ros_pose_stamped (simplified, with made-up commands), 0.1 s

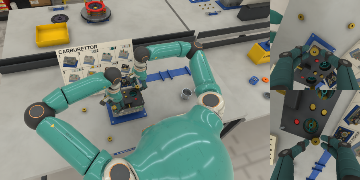R 428 -137 135, 1 0 -100, 99 10 1, 30, tips 0 -24 146, 12 23 147, -12 23 146. L 393 40 133, 0 1 -100, 98 21 0, 29, tips 0 23 145, 12 -23 147, -12 -23 146. Base. Camera -35 287 932, 45 -40 -80, -60 -80 6
right_pose: {position: {x: 0.4281, y: -0.1372, z: 0.1351}, orientation: {x: 0.670, y: 0.743, z: 0.003, w: 0.004}}
right_gripper: {position: 0.0299}
right_thumb: {thumb_x: 0.0000, thumb_y: -0.0240, thumb_z: 0.1459}
right_index: {index_x: 0.0115, index_y: 0.0230, index_z: 0.1467}
right_middle: {middle_x: -0.0115, middle_y: 0.0229, middle_z: 0.1464}
left_pose: {position: {x: 0.3926, y: 0.0405, z: 0.1330}, orientation: {x: -0.628, y: -0.779, z: -0.004, w: 0.005}}
left_gripper: {position: 0.0292}
left_thumb: {thumb_x: 0.0000, thumb_y: 0.0234, thumb_z: 0.1451}
left_index: {index_x: 0.0115, index_y: -0.0228, index_z: 0.1469}
left_middle: {middle_x: -0.0115, middle_y: -0.0230, middle_z: 0.1462}
base: {forward: 0.0000, left: 0.0000, turn_left: 0.000}

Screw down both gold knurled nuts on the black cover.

right_pose: {position: {x: 0.4286, y: -0.1380, z: 0.1351}, orientation: {x: 0.501, y: 0.866, z: 0.004, w: 0.003}}
right_gripper: {position: 0.0297}
right_index: {index_x: 0.0115, index_y: 0.0228, index_z: 0.1468}
right_middle: {middle_x: -0.0115, middle_y: 0.0228, middle_z: 0.1465}
left_pose: {position: {x: 0.3929, y: 0.0418, z: 0.1310}, orientation: {x: -0.432, y: -0.902, z: -0.003, w: 0.005}}
left_gripper: {position: 0.0209}
left_thumb: {thumb_x: 0.0000, thumb_y: 0.0199, thumb_z: 0.1451}
left_index: {index_x: 0.0115, index_y: -0.0177, index_z: 0.1460}
left_middle: {middle_x: -0.0115, middle_y: -0.0196, middle_z: 0.1462}
